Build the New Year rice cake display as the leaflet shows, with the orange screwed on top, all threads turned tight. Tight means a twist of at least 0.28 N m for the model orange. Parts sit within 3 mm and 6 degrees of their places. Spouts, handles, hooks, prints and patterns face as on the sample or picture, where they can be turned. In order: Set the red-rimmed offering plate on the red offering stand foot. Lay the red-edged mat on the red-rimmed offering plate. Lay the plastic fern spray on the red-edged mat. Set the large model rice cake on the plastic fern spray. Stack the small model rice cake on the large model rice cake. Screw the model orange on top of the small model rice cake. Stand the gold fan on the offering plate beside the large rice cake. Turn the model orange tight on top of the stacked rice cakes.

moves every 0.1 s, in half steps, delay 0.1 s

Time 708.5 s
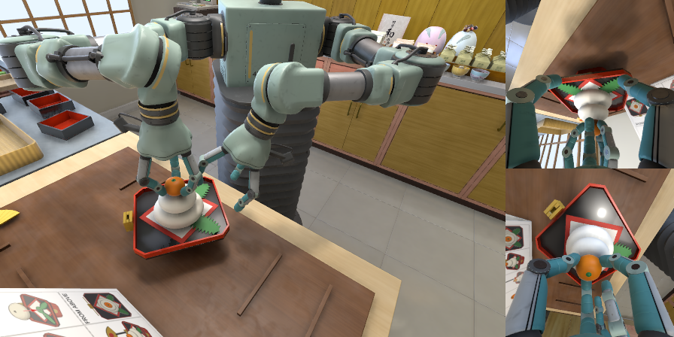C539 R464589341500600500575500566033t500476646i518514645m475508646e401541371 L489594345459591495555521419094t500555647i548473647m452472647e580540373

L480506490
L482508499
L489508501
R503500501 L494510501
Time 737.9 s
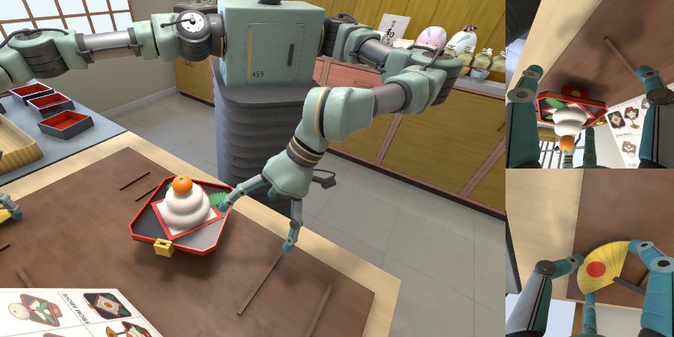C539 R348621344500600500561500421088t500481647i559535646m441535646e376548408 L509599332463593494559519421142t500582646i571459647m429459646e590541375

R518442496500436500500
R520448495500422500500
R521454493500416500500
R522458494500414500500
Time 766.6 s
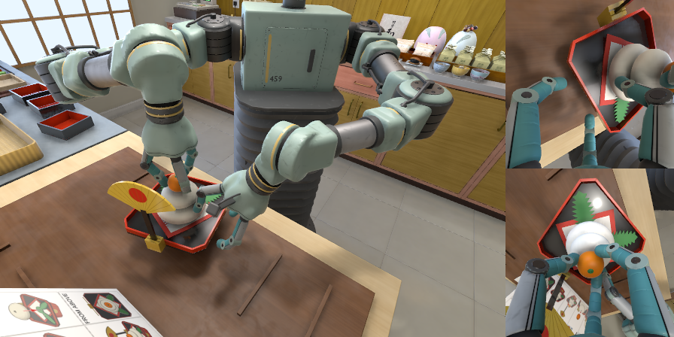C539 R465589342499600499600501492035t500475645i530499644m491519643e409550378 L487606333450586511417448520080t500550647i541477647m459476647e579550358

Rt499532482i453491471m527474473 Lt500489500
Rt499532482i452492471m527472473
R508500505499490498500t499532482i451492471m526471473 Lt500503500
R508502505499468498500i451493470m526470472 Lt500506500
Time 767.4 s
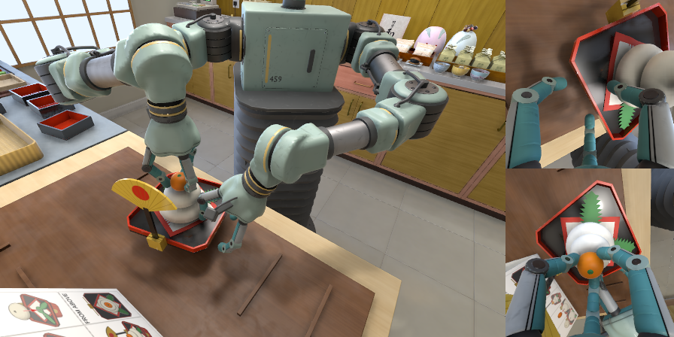C539 R466589343499600500598501519034t500475645i526505645m485516645e409550378 L487610333454588510414453520072t500538646i541477647m459476647e577550358

R509504503500366500500e505510497 Lt500515501
R509504503500366500500e505510497 Lt500517501
R509506506500364500500i461483471m540478470e503508498 Lt500519502
R507506507500364500500e503510498 Lt500521502
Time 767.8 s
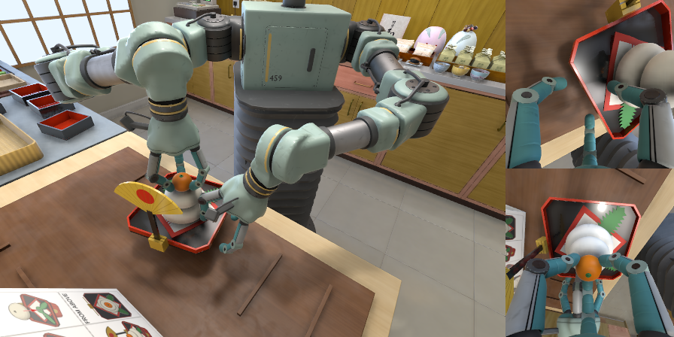C539 R467589344499600500562501579033t500476645i517513644m474509646e409550378 L488610333454588510414453519072t500538645i541477647m459476647e577550358

R506506510500364500500i465481473m544481469e503514501 Lt500523501
R508506512501364502500i466476471e503510498 L493492507t500523501
R506506510501364502500e503510498 L495486508t500522500
R505508508500366500500e500510500 L497484507t500520500
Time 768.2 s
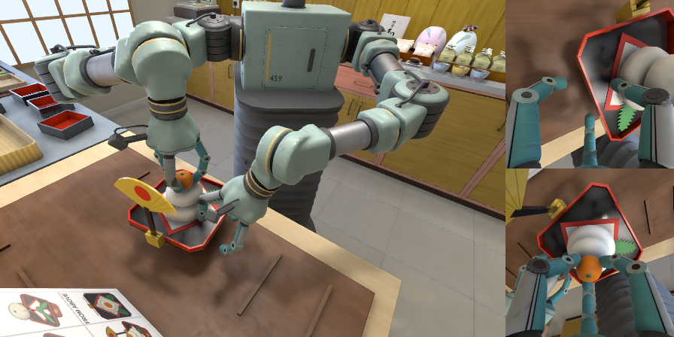C539 R466589345500600500493500600033t500477645i518514644m475511646e409550378 L487610332454588510414453519076t500545646i541477647m459476647e577550358

R504506507500366500500e501512502 L500480507t500518499
R503504505500366500500e501512502 L500476504
R502504503498364501500i460479469m538474469e503516501 L503476505t500511500
R501504502498364501500 L507478500t500504500
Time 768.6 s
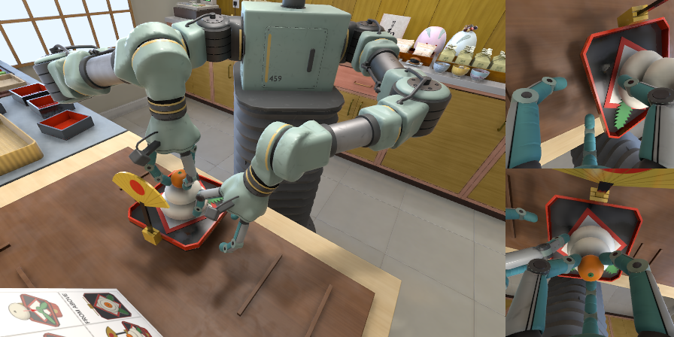C539 R466589346500600500427500569033t500477645i521512645m478515645e408550379 L487608332454588510414453519085t500558646i541477647m459476647e578548358

R499504503498370501500 L509478496t500489501
R498504501500386500500 L508476495t500485501
R497504502500412500500 L507480496t500487500
R496504500500446500500
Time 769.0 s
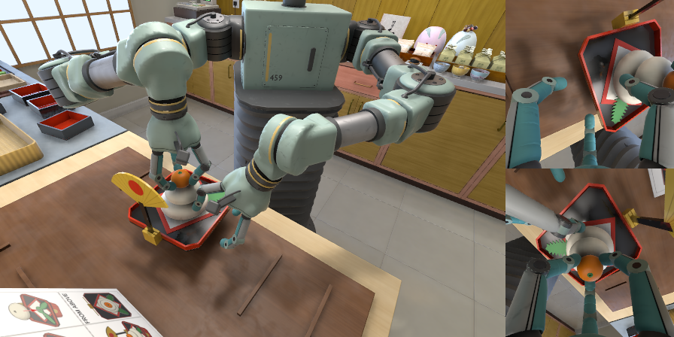C539 R466589346500600500400500504033t500477645i520512645m477514645e409553378 L488604332454588510414453520083t500554647i541477647m459476647e578546358

hold
R498504501 Lt500499500
hold
hold
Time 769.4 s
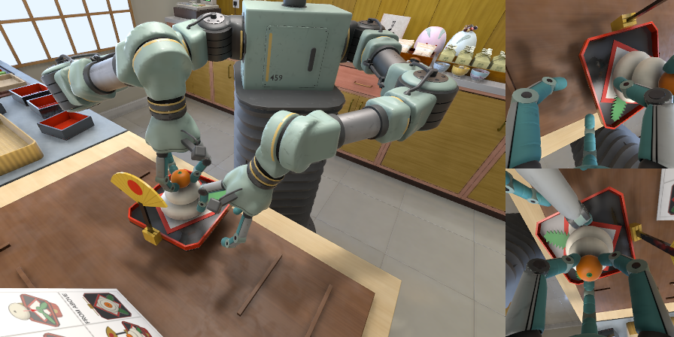C539 R466589346500600500402500481033t500476645i520511645m477512645e409555378 L489603331454588510414453520079t500548647i541477647m459476647e578545358

hold
Ri461480469m539476470
hold
hold
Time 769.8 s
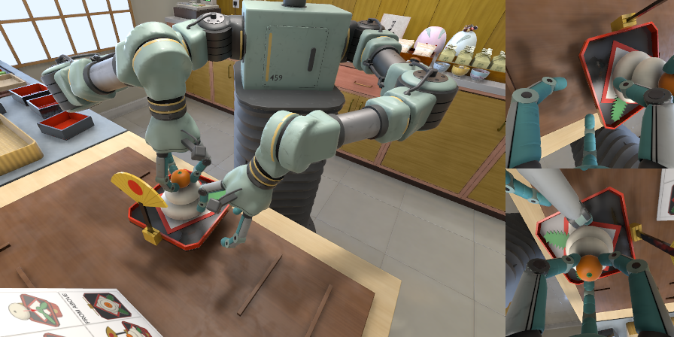C539 R466589346500600500402500481033t500476645i520511645m477512645e409555378 L489603331454588510414453520078t500548647i541477647m459476647e578545358

R498506501 L503496501500502500500
L506496498500506500500
R498508501 L513498506500508500500
L520504516500508500500
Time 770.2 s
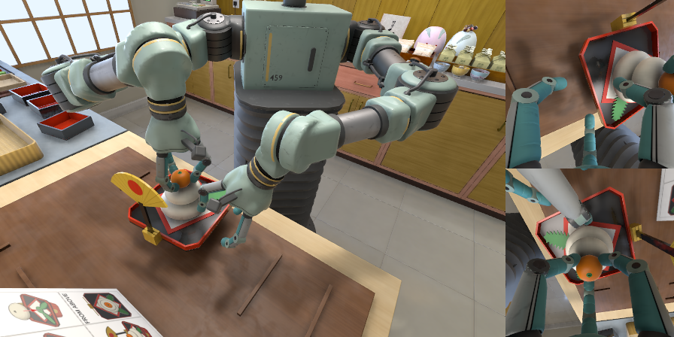C539 R466589346500600500402500481033t500476645i520511645m476512645e409555378 L489603331454588510414453521078t500548647i541477647m459476647e578545358

L527510528500508500500
L531514537500508500500
L529518545500510500500
L525520550500510500500
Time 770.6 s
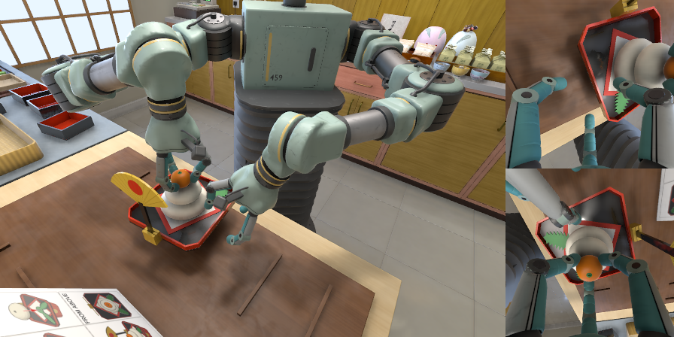C539 R466589346500600500402500481033t500476645i520511645m476512645e409555378 L492604335455588513415453525078t500548647i541477647m459476647e582546358

L519524547500510500500
L512526540500508500500
L507526529
L504526517
